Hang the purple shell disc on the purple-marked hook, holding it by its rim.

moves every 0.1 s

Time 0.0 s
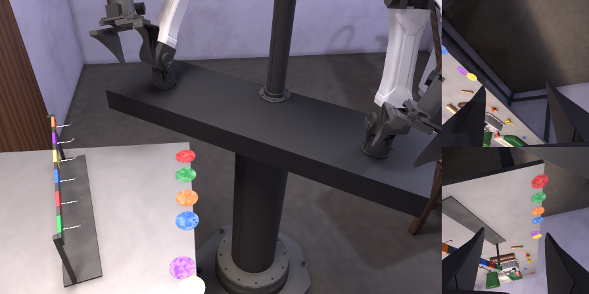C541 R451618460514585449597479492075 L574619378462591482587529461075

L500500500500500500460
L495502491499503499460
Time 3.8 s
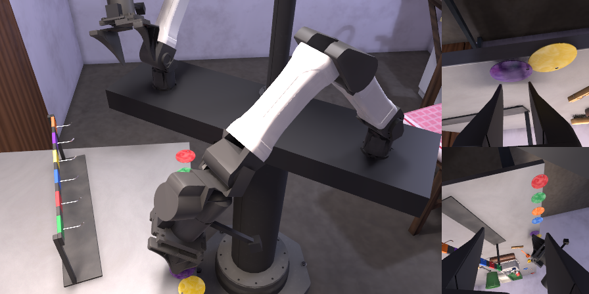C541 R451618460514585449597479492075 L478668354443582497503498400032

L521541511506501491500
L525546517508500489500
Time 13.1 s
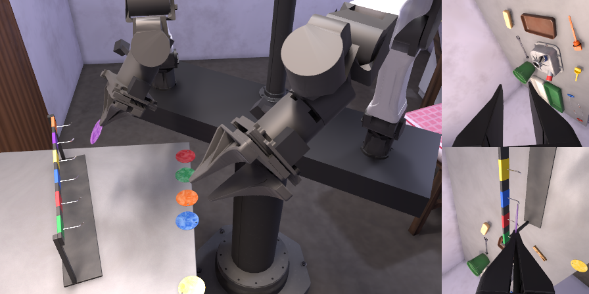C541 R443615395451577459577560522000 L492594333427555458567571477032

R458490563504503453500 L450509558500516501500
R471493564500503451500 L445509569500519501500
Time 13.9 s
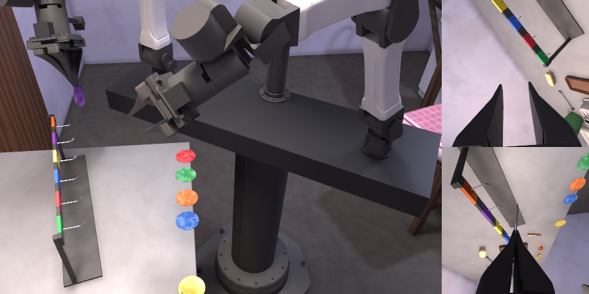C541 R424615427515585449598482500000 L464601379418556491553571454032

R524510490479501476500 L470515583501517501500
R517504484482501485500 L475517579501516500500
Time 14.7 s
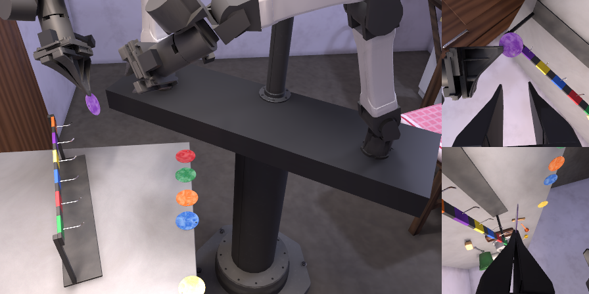C541 R429618424529572437594466504000 L456605413418556513540572443032

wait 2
R497506497498500497500
R494515495498500495500
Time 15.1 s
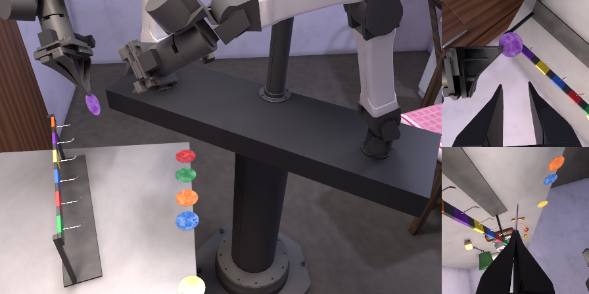C541 R429618424529572437594466504000 L456605413418556513540572443032

R491525494497499491500
R489534493497499488500
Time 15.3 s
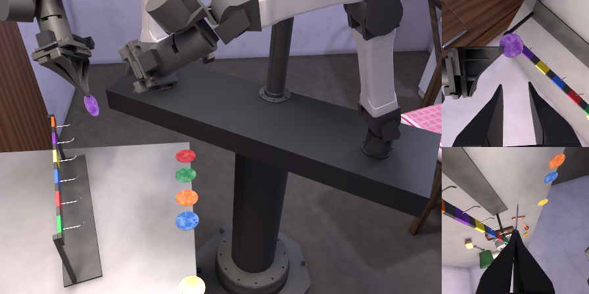C541 R428620424530571436593464503000 L456605413418556512540572443032

R488536493496499486500
R487532492494499488500
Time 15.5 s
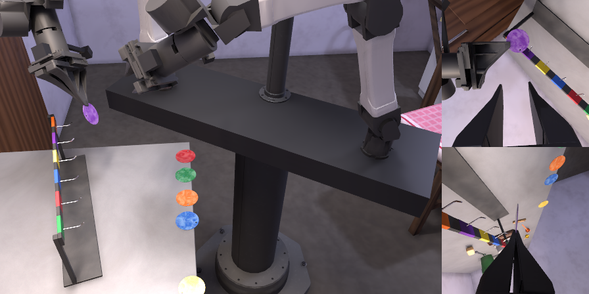C541 R427624424533570437591459503000 L456605413418556512540572443032

R486528491496498495500
R486526491498498502500
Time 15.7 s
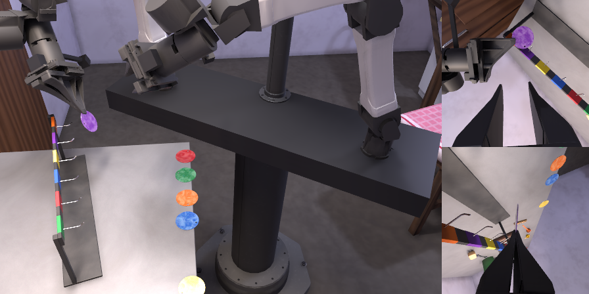C541 R425629423537567436589454502000 L456605413418556512540572443032

R488523492500498506500
R490519494500498507500
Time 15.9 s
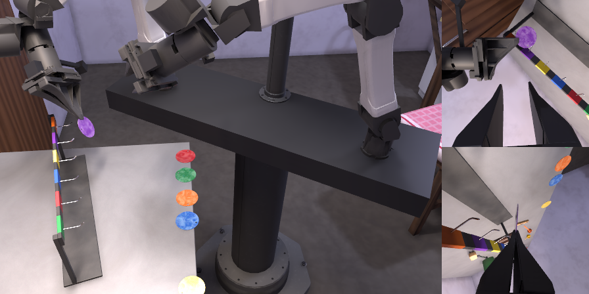C541 R423632421537567436589454504000 L456605413418556512540572443032

R492515497501499506500
hold
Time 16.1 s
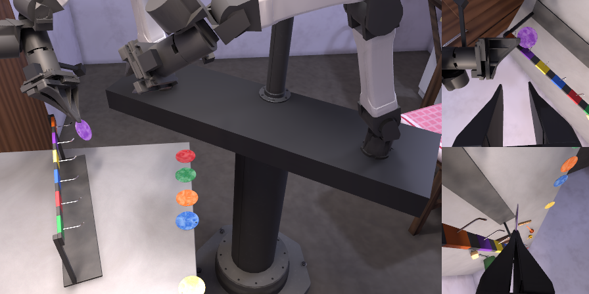C541 R422633421536567435590456504000 L456605413418556512540572443032

hold
hold
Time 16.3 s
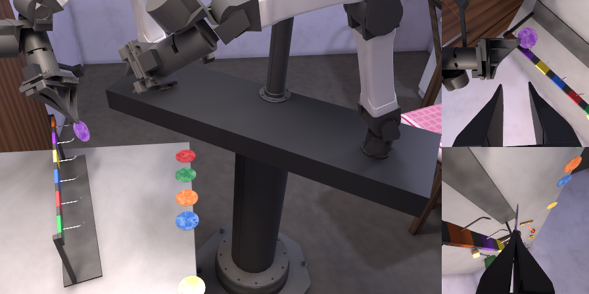C541 R421634420534568435591458504000 L456605413418556512540572443032

R496510497503499506500
R494511494504498510500
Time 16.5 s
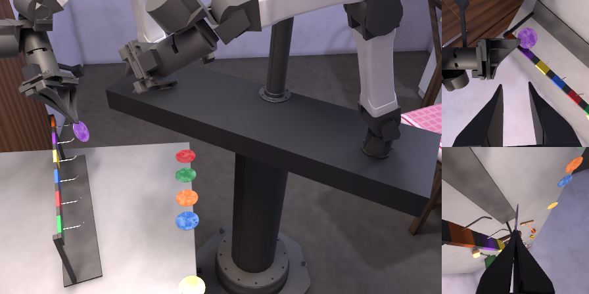C541 R420634420534568435591458504000 L456605413418556512540572443032

R492512493504498512500
R491511494504499512500
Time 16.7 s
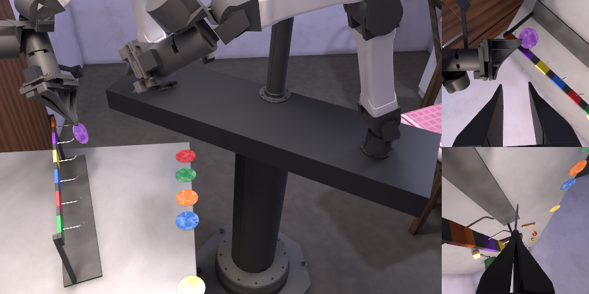C541 R420635419532571437593463504000 L456605413418556512540572443032

R490510496504500511500
R490509497503500509500
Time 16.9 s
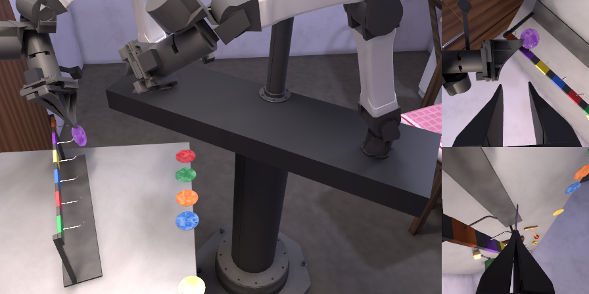C541 R420636419529572438594466504000 L456605413418556512540572443032

R492507498
hold
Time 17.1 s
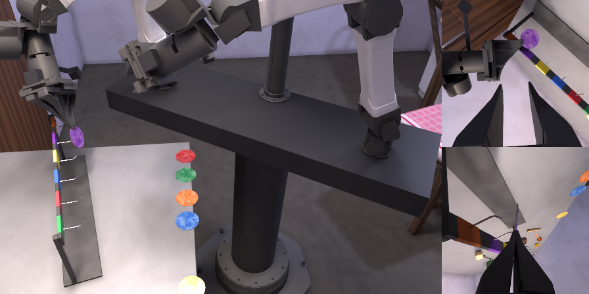C541 R419636419526574438595469504000 L456605413418556512540572443032

hold
hold
R494506498502500506500
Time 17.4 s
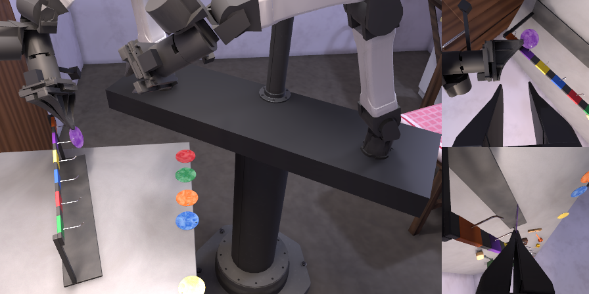C541 R418636419526575439595470503000 L456605413418556512540572443032

R491507497503500508500
R489508496503500510500
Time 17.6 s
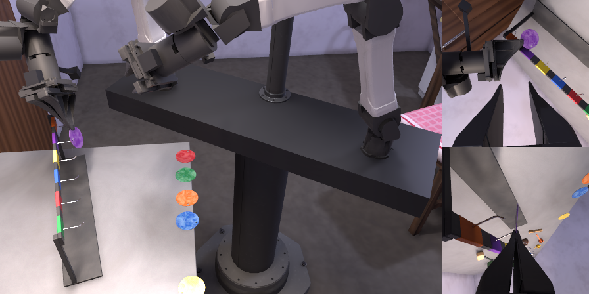C541 R418637418524576439596472503000 L456605413418556512540572443032

R487507496502501510500
hold
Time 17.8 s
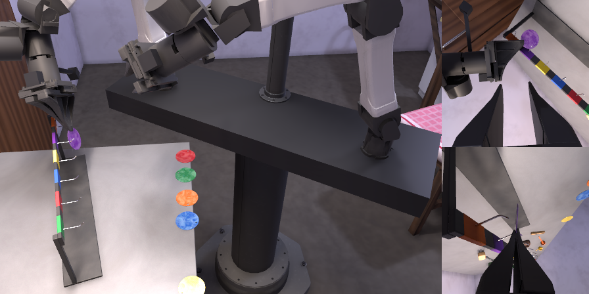C541 R417637418522577440597475503000 L456605413418556512540572443032

R490505498
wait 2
R491505498501501505512
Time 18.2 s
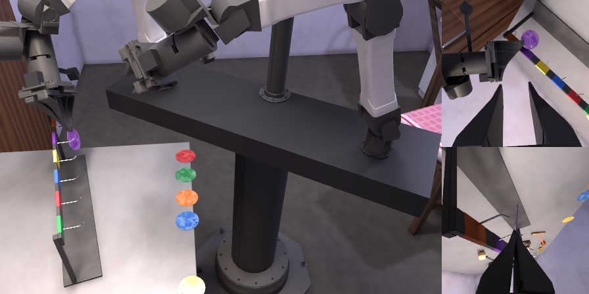C541 R417637418521577440597476503000 L456605413418556512540572443032

hold
hold
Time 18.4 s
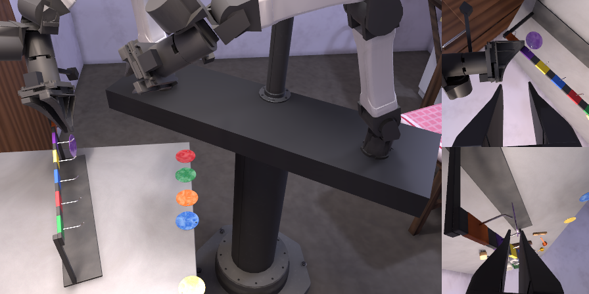C541 R416637418519577440597477502012 L456605413418556512540572443032

hold
hold
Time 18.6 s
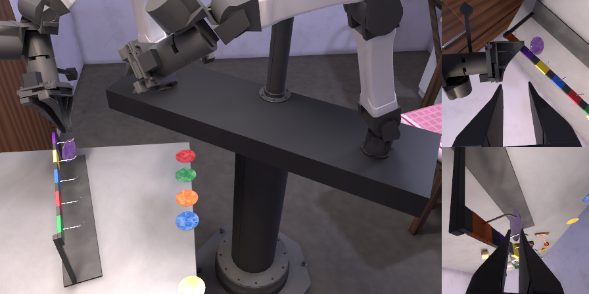C541 R415638418518578440598479502012 L456605413418556512540572443032

hold
R500496501500499501500
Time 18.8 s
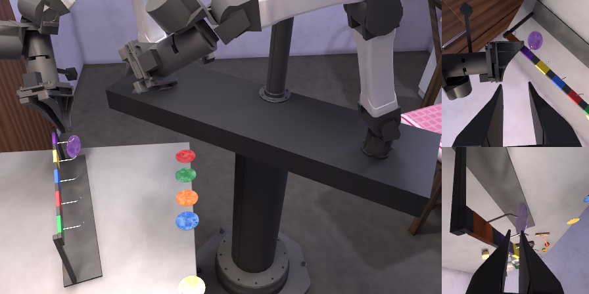C541 R415638418518578440598479502012 L456605413418556512540572443032

R503484505497498499500
R507472511496498498500
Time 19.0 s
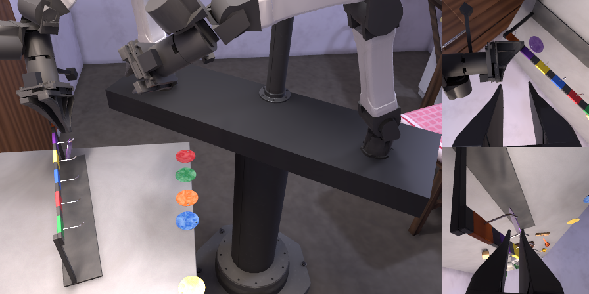C541 R415637418518578440598479502012 L456605413418556512540572443032

R511461519
R516457526497499499500
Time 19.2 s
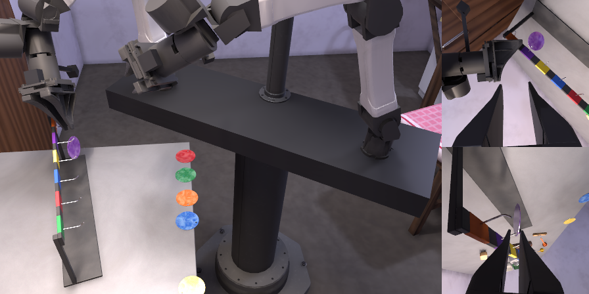C541 R416636419519578440597477502012 L456605413418556512540572443032

R524464532500500500500
R527477531503500500500
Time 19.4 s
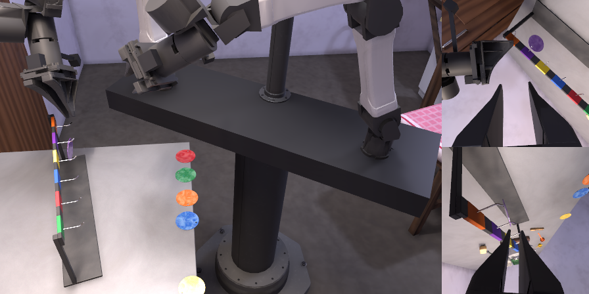C541 R418629423518576438598478502012 L456605413418556512540572443032

R524491525
hold
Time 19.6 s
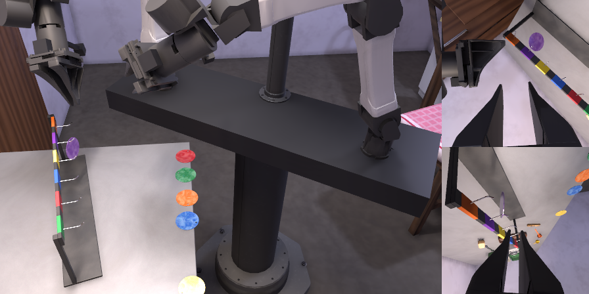C541 R420625426517576437598480503012 L456605413418556512540572443032

R510508512506501497500
hold
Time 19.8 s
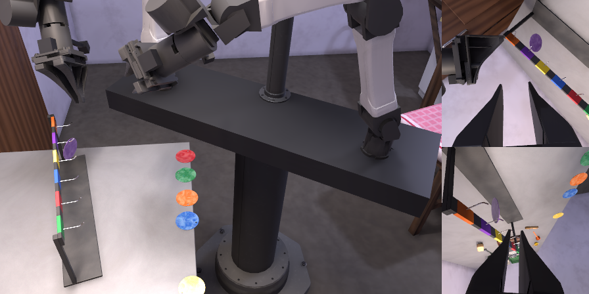C541 R422625428518577439598478502012 L456605413418556512540572443032

hold
hold
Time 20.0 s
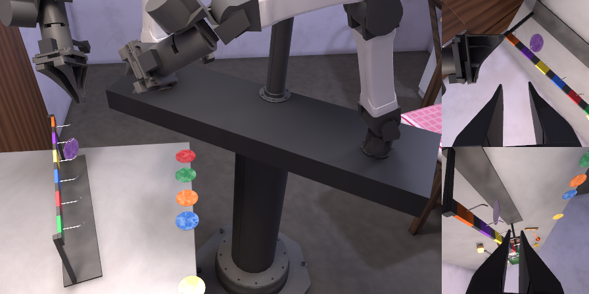C541 R423625428519577439598478502012 L456605413418556512540572443032

hold
hold
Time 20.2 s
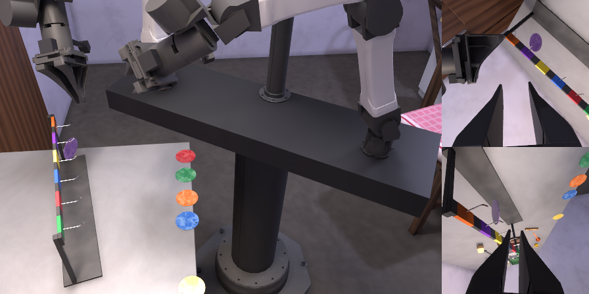C541 R423625429519577439598478502012 L456605413418556512540572443032

hold
hold
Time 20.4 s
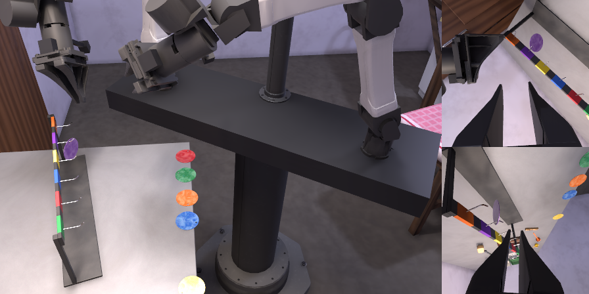C541 R423625429518577439598478502012 L456605413418556512540572443032

hold
R514501506501499497540
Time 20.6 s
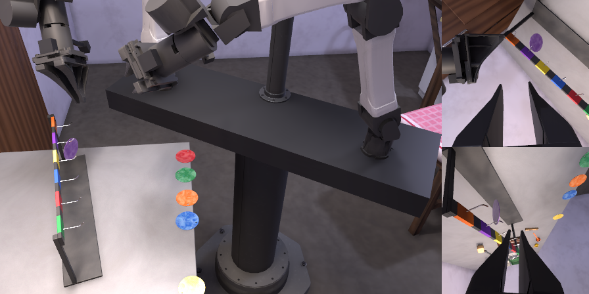C541 R423625429518577440598478502012 L456605413418556512540572443032

R524499508500498495540
R532498512500498495540
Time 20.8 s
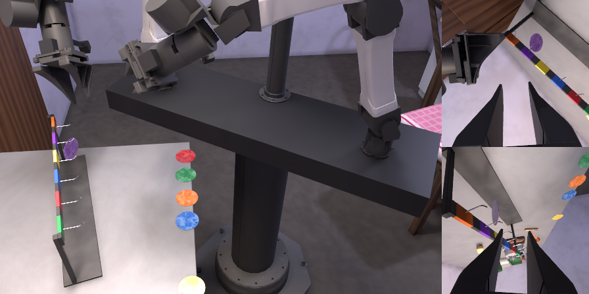C541 R423625429519577440597478502030 L456605413418556512540572443032

R535496514500498494518
R529495512
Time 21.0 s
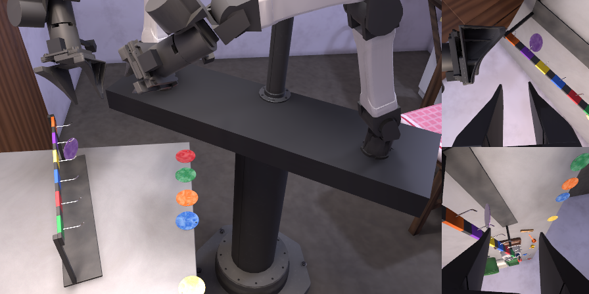C541 R428625431521577440597476503060 L456605413418556512540572443032

hold
hold
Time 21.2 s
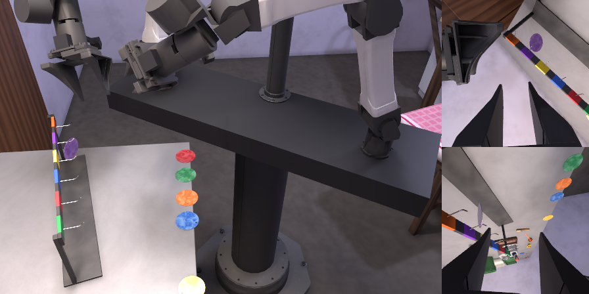C541 R430624432522577439597476504060 L456605413418556512540572443032

hold
hold
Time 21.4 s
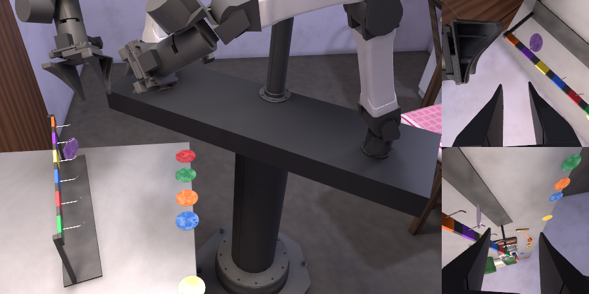C541 R431624432522577440597475504060 L456605413418556512540572443032

hold
hold
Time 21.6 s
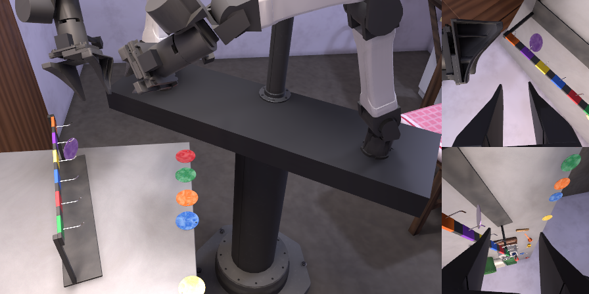C541 R431624432522577440597475503060 L456605413418556512540572443032

hold
hold
